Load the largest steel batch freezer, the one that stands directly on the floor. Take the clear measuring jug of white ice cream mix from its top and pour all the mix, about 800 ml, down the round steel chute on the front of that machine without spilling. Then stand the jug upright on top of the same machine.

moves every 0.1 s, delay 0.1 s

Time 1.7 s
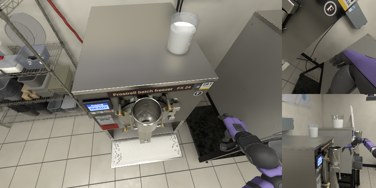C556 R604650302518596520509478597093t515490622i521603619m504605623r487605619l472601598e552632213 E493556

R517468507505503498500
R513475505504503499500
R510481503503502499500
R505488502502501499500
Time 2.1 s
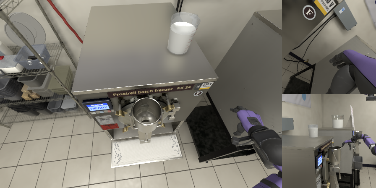C556 R610639305521595525513472595093t515490622i521603619m504605623r487605619l472601598e556627215 E493556

R503493501
R501498501500501500500
hold
hold
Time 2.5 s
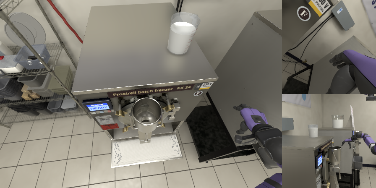C556 R611637305522594525514472595093t515490622i521603619m504605623r487605619l472601598e557627215 E493556

hold
E502493
E506477
E509465
E508468
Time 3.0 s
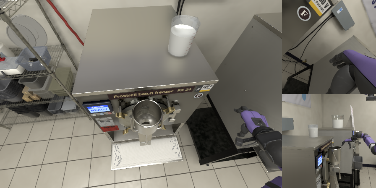C556 R611637305522594525514472595093t515490622i521603619m504605623r487605619l472601598e557627215 E493554

hold
hold
hold
hold
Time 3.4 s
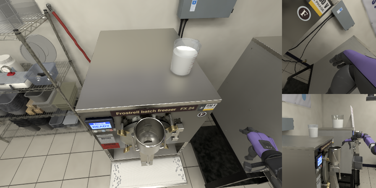C548 R616644303522594525516472595093t515490622i521603619m504605623r487605619l472601598e559634214 E495548

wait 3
R500497500e500497500
R500490500e500490500
R500482500e500482500
R500476500e501477500
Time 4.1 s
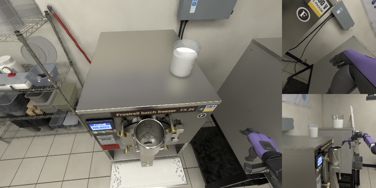C548 R616642303522594525516472595093t515490622i521603619m504605623r487605619l472601598e559631214 E495548

R500472500e503475501
R500475500e502477501
R500479500e501479500
R500480500e500480500
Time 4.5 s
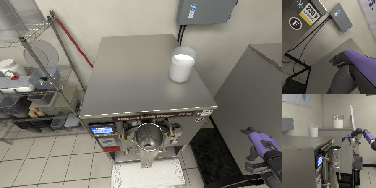C548 R613634303523594524518472594093t515490622i521603619m504605623r487605619l472601598e555624216 E495548

R500482500e499481499
R500490500e497487498
hold
hold
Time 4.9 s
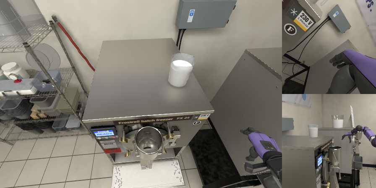C548 R616637301523594524517472594093t515490622i521603619m504605623r487605619l472602598e558628213 E495548

hold
hold
hold
B505500500
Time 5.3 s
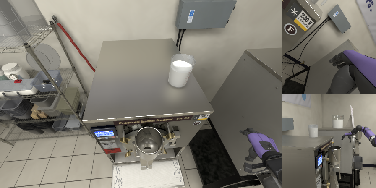C547 R616636298523594524518472594093t515490622i521603619m504605623r487605619l472602598e557626210 E495548

B518500500
B533500500
B542500500
B541500500
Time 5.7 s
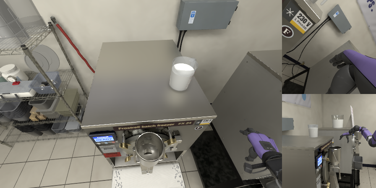C549 R614642302523594524517471594093t515490622i521603619m504605623r487605619l472602598e557632211 E495548

B531500500
hold
hold
hold
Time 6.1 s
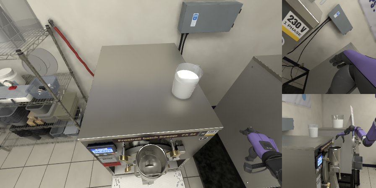C548 R615638300523594524517472594093t515490622i521603619m504605623r487605619l472602598e558628212 E495548

hold
hold
hold
hold
Rt517510503i501507497m500503499r500501500
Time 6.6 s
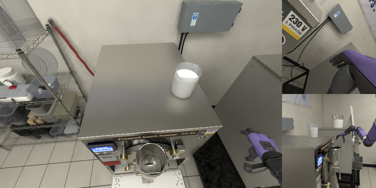C548 R615638300523594524517472594093t515490622i521603619m504605623r487605619l472602598e558628212 E495548

Rt545535498i502520490m500512497r499507497l499502499
Rt559565481i504527483m500531486r498519490l496506496
Rt540584461i505528477m500537479r496527482l492512490
Rt502581454m501526484r496526479l491513488
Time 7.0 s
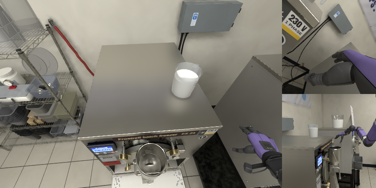C548 R615638300523594524517472594077t570534615i524626607m504626616r486618614l469605596e558628212 E495548

Rt480555467i502510490m501513489l493513487
Rt482526483i500500499m500507493r499508492l497504495
Rt491508496i499495505m500502498r499504495l499502497
Rt500499502i498476515m500487509r500498501l500498502
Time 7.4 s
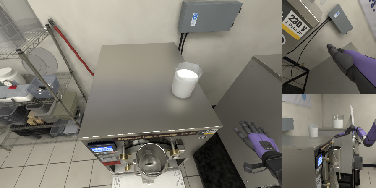C548 R615638300523594524517472594025t560602574i527637596m504648599r483640595l461618584e558628212 E495548

Rt503496504i498466515m500464518r502476515l501488509
Rt501496504i498462510m500454514r503459518l504473513
Rt502497502i499474503m500465507r503457511l505465509
Rt504497500m500481501r502469502l504473504
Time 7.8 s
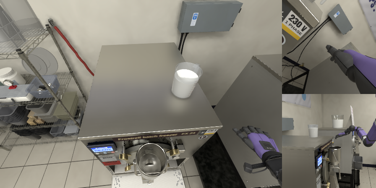C548 R615638300523594524517472594000t561598579i524597611m504603617r485603612l465593597e558628212 E495548

Ri499492499m500489499
Rt502498501r500493499l501493499
hold
R500496503r500499500
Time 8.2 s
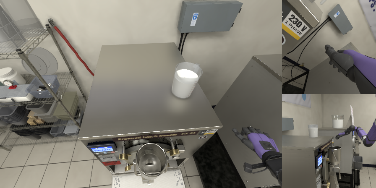C548 R615638300523594524517472594000t564596579i523589610m505593616r486588611l467578596e558628212 E495548

R500491508501501500500
R500484516503501500500
R499478522504502501500
R499470530504502502500
